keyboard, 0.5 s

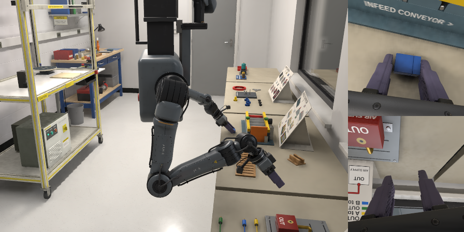R 404 658 1177, 63 77 -7, -7 15 99, 40. L 387 796 2127, 70 71 -8, -12 0 -99, 42. Base. Camera 1657, 0 31 95, 100 0 0

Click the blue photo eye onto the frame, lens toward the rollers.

L> a1 s1 x15
